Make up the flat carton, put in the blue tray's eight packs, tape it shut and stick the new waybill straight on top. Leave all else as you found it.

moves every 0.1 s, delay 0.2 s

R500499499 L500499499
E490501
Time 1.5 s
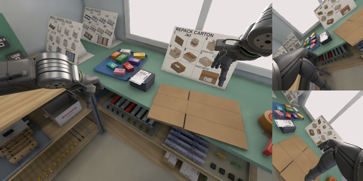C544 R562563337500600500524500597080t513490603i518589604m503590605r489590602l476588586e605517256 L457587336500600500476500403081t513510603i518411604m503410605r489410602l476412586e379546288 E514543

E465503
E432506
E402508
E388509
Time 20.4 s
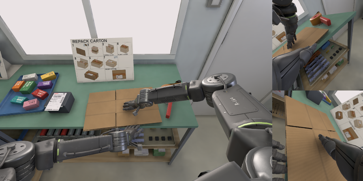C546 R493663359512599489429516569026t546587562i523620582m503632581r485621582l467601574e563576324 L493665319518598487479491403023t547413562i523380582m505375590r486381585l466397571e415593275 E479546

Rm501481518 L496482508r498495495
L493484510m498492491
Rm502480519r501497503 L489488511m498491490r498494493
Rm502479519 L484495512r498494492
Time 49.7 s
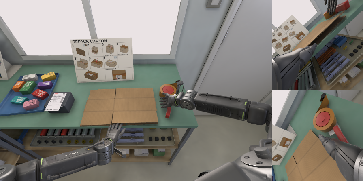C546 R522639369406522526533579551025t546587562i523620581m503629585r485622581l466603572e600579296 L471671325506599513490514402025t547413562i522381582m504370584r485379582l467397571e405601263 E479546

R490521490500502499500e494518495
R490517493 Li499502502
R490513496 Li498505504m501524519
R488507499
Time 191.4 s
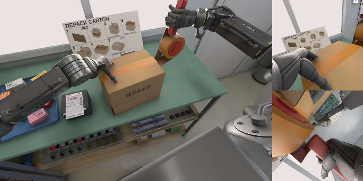C553 R524561388426503567433495426000t478513596i513524572m504523567r492520564l485522567e598561308 L471597349546586520524510403081t515512603i518414605m504411605r492410602l477412586e398576270 E474553

R498494499 Lt494496501
R498487499 Lr494502501
R498479499499500501500 Lr494502501
R498475499 Lt494496500r494503501
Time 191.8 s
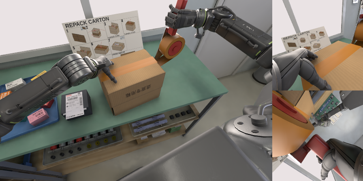C553 R524561388426503567433495426001t478510596i513524572m504523567r492520564l485523567e598561308 L471597349546586520524510403081t514512603i518414605m504411605r491409602l477412586e398576270 E474553

R498474499 Lr493503501
R498475499499501501500 Lt494496500
R497477499499501500500 Lt494495501
R497480499500501499500 Lt494495501
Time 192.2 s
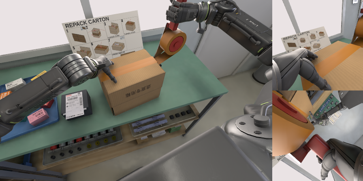C553 R524555388426503567433495426001t478510596i513524572m504523567r492520564l485523568e597559308 L471597349546586520524510403081t513512603i518414605m504411605r490409602l477412586e398576270 E474553

R496482499501500497500 Lr494504501
R494482498502500495500 Lt494495500
R494484497501500495500
Lt494494500
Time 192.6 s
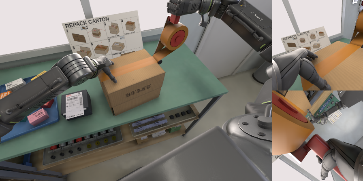C553 R523548388426504567433499426001t478510596i513524572m504524568r492520564l485523567e597557309 L471597349547586520523510403081t513511603i518414605m504411605r490409602l477412586e398576270 E474553

Lt493494500r494505502
R499498500500500500500 Lt492494500
Rl508499492 Lt491495500r494507502
R499499500
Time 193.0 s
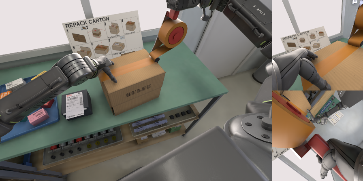C553 R522545387426506567432502426000t479512597i513524572m504524568r492520564l485523567e597557310 L471597349547586519523509403081t514510603i518414605m504411605r490408601l477412586e398576270 E474553

R499500499500500499500t497515498l508499493 Lt492495500r494508502
R496503497502500497500 Lt493495500
R493506496503499495500 Lr495509502
R492508496503499495500 Lt494495500
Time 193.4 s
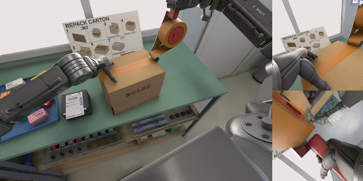C553 R522545388426505567433502426001t479511597i513524572m504524568r492520564l485523567e597557310 L471597349547586519523509403081t513511602i518413605m504411605r489408601l477412586e398576270 E474553

R493507496502499495500 L499509500r495510503
R492506496502500496500
R490504495t498515499 Lt494495501
R484503493501500496500 Lr496511503
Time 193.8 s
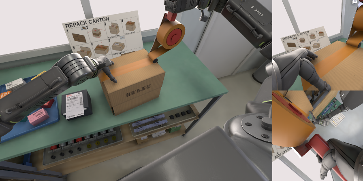C553 R520547387426506567433507426002t480510597i513524573m504525568r492520565l485523567e597557310 L471597349547586519523509403081t513510602i518413605m504411605r489408601l477412586e398576270 E474553

R478502490502500496500t497515498
R474502488502500495500 Lt495494500r496511503
R472502487503500495500 Lt495494500
R472502487503500495500l508499493 Lr496511503
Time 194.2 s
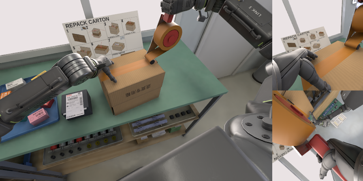C553 R517547385426508567433509426002t481510598i514525573m504525568r492520565l485523567e596557310 L471597350547586520523510403081t513511602i518413605m504411605r489409602l477412586e398576270 E474553

R472502487503500495500 Lt495494501
R472502487503500495500 Lt498499501i500501500m500501501r499505501
R472502487503500495500 Lt499495502i500503501m500502501r500503501
R472502487503500495500 Lt499488503i500505502m500504501r500502500
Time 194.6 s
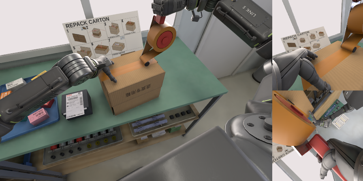C553 R507546381427510568434514426002t480510597i514525573m504525568r492520564l486522567e595557312 L471597350547586520523510403081t514510602i518413605m504411605r489408602l477412586e398576271 E474553

R472503487503500496500 Li500504501
R472503487503500496500 Lt498489502i500502500
R474502488503500496500 Lt497492502i500499500m499500500r498502501
R481497492 Li500496499m500499500
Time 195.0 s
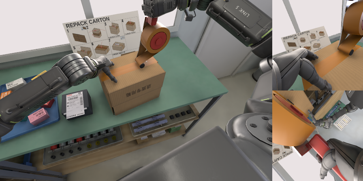C553 R500546377427512568434518427002t480510597i514525573m504525568r492520564l486522567e594557314 L471597350547586519523509403081t516510603i518418606m504414606r492408601l477412586e399576271 E474553

R489493496502500497500 Lt497494502i500496499
R496493499 Lt497496502i500497499m500498500
Lt497497501i500496499
R501496498501500500500 Lt497498501
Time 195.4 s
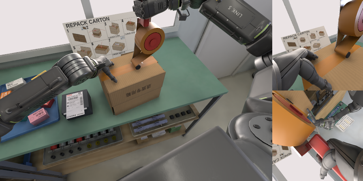C553 R494545374428514568435522427002t480510598i514524573m504525568r492520565l486522568e592556316 L471597350547586519524509403081t516510603i518416606m504413606r492408601l477412586e399576270 E474553

hold
Lt497499500i500498499
R500499500 Lm499499499
L502500500t497487503i500512501m499509499r498515501l500510505
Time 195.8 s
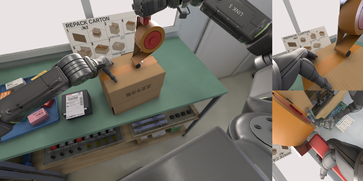C553 R494544373428513568435523427002t480510598i514524573m504525568r492520565l486522568e592556315 L471597349547586520524509403081t516510604i518413605m504412606r492409601l477412586e399576270 E474553

L502487500t498472504i500518501m500514500
L504476499501501501500t499455501i500525500m500517500
L506469497504502501500t500456496i500520498m500513499r498510500l500504502
L509471494509504503500t502469491i500516497m500511498r499507500l500505501
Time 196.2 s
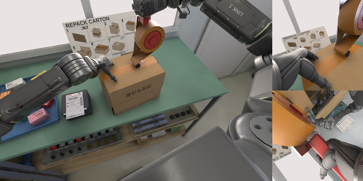C553 R494544373428512568435523427002t480510598i514524573m504525568r492520565l486522568e592556315 L471597349546586520524509403069t515503605i518424607m503419605r491416602l477419590e399575270 E474553

L514479492514507505500t499502498i500504499m500501500r500501500l500504501
L518487493517509507500t498511502i500503501m500504501r500505500l500506500e502499502
L521492493519510508500i500501501m500508501r500509500l500509500e503503501
L522494494520510509500i500503500m500512500r500512500l500512500e504505501
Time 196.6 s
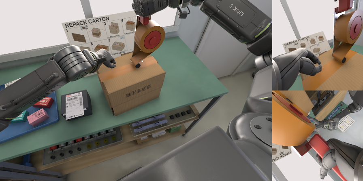C553 R494544373428512568435523427002t480510598i514524573m504525568r492520565l486522568e592556315 L474588348545586524520517404009t515461601i518445604m503433604r489427602l477426592e399572271 E474553

L523494493520510509500m500512500r500512500l500512500e505507501
L523494492521511509500t501489496i500507498m500501499r500513500l500511500e506508501
L522495492520511509500t503476489i499514495m500502498r500509500
L522496492521511509500t500501500i500499500m500501500r500502500l500502500
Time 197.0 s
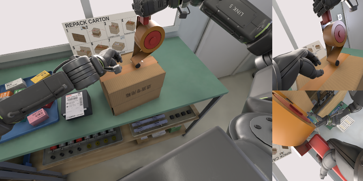C553 R494544373428512568435522427002t480510598i514524573m504525568r492520565l486522568e592556314 L480586347540584538507538408016t513473605i518447605m503443605r490438602l477438592e400573271 E474553

L519498493517509507500t500499500i500499500m500504500r500502500l500501500
L512500495512506504500t500503502
Lt499509502i500497501m500502500
Lm500501501
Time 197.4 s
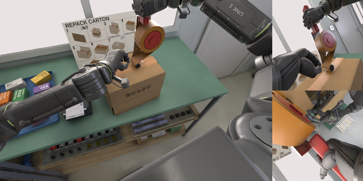C553 R494544373428512568435523427002t480510598i514524573m504525568r492520565l486522568e592556315 L487584346537578551493557418005t513465602i517450604m503445605r489445602l477444592e402577271 E474553

hold
L500499498500500500500
L500499498
hold
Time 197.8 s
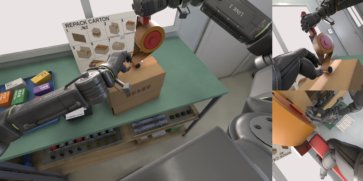C553 R493544373428512568435523427002t480510598i514524573m504525568r492520565l486522568e592556315 L489584345538575554490561422013t512473604i517448605m503447605r489447602l477445592e402578271 E474553

hold
R499498498 L502499497502501501500
R499497497500500498500 L506499496505503502500
L511500495510505504500
L516502495514507506500
L519504494518509507500
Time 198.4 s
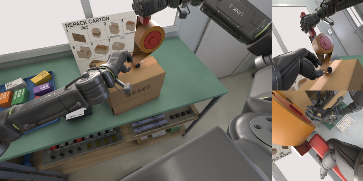C553 R493544373428513568435523427002t480510598i514524573m504525568r492520565l486522568e592556315 L489584345537575555488562423014t512474604i517448605m503447605r489447602l477445592e402578271 E474553

L521506493519510508500
L518514493517509507500
L513525494513507505500e509524490
L507531496508504503500
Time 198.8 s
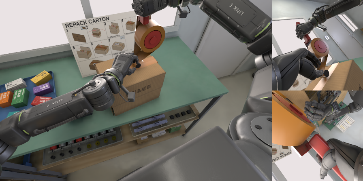C553 R493544373428513568435523427002t480510598i514524573m504525568r492520565l486522568e591556315 L495585344537568564478573435014t512474604i517448605m503447605r489447602l477445592e405583270 E474553

L503531497
L501525498
L500517498
L500510498
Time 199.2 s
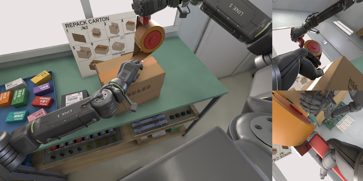C553 R493544373428513568435523427002t480510598i514524573m504525568r492520565l486522568e591556315 L498593343538562569470579446014t512474604i517448605m503447605r489447602l477445592e407590267 E474553

Lt501504502
Lt501508503
Lt501511504
Lt501513504
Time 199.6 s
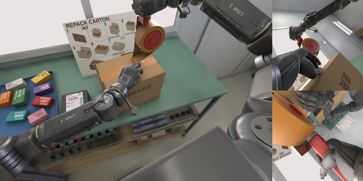C553 R493544373428513568435523427002t480510598i514524573m504525568r492520565l486522568e592556315 L499597343538561569470579446006t512466602i517448605m503447605r489447602l477445592e408594265 E474553

Lt501515504
Lt502517503
Lt502519503
Lt502520503
Lt502522504
Lt502523504
Lt502524504
R500499500 Lt501525503
Lt501526503
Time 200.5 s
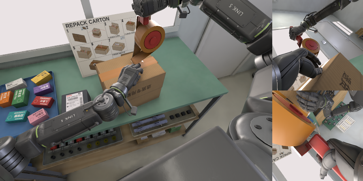C553 R493544373428513568435523427002t480510598i514524573m504525568r492520565l486522568e592556315 L498597344539561569470579446007t513467603i517448605m503447605r489447602l477445592e408593266 E474553

Lt501527503
R500499499 Lt501528503
Lt501529502
Lt501530502
R500499499 Lt501531502
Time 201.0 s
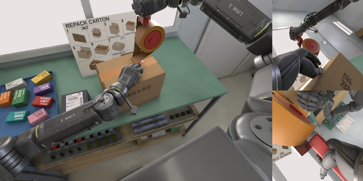C553 R493544373428513568435523427002t480510598i514524573m504525568r492520565l486522568e591556316 L498597344539561569470579446008t513468603i517448605m503447605r489447602l477445592e408593266 E474553

Lt500532502
R501500499500500498500 Lt500532502
R504504500502498494500 L500505500t499533502
R504508500503497491500 L500504500t499534502
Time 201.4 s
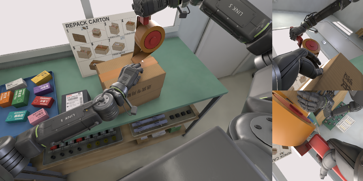C553 R494544373428513568435523427002t480510598i514524573m504525568r492520565l486522568e591556316 L499597344539561569470579446010t514470603i517448605m503447605r489447602l477445592e408593266 E474553

R499510498503497491500 Lt499534501
R491509494502498492500
R484509491501499494500
R479509490501500495500 Lt498532500
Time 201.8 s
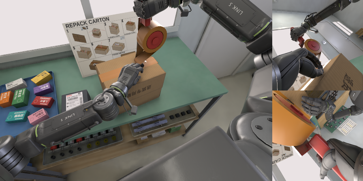C553 R494546373427516567439530427002t480510597i514525573m504525568r492520564l486522567e591556316 L499596344539561569470579446012t514472604i517448605m503447605r489447602l477445592e408593266 E474553

R476509490502500495500 Lt497531500
R474509490502500496500 Lt496530500
R474509490502500496500
R473509489502500497500 Lt495530501
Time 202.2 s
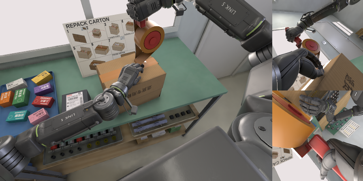C553 R488546371428520567441535427002t479510597i513524572m504525568r492520564l486522568e588555320 L499596344539561569470579447013t515473604i517448605m503447605r489447602l477445592e408593267 E474553

R474509489502500498500 Lt494530501
R474509488501500499500
R474508489501500499500 Lt493530500
R474507488501500499500
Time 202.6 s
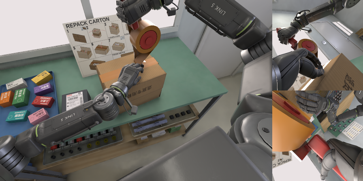C553 R481547367430522568443540428002t478509596i513524572m504524568r492520565l485523568e584554323 L499596344539561569471579446013t515473605i517448605m503447605r489447602l477445592e408593267 E474553

R474507488501500499500t500516500 Lt493529500
R474506488501500499500
R474506488 Lt494529500
R474506488500500500500 Lt494528500
